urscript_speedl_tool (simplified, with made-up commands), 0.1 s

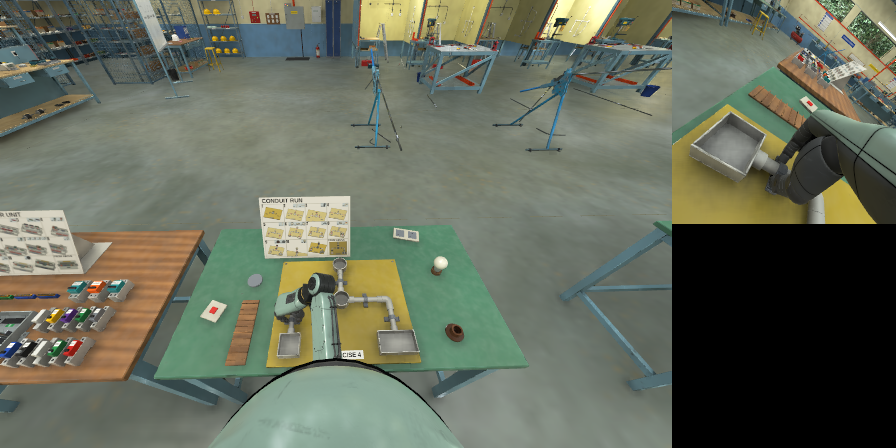R -173 864 349, -2 100 0, -100 -2 3, 10, tips 20 34 149, 21 73 150, 8 55 76, -14 52 68. Base. Head 0 45. Camera 891, 0 71 71, 100 0 0

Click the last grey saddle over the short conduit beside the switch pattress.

speedl(in_tool([-0.002, 0.000, -0.010, 0.00, 0.00, 0.00]), a=5)
rq_move(255)
set_thumb([-0.003, -0.030, 0.009])
set_index([-0.004, 0.018, 0.010])
set_middle([0.000, 0.000, 0.000])
set_ring([0.000, 0.000, 0.000])
set_base([0.000, 0.000, 0.00])
set_head([0.00, 0.00])
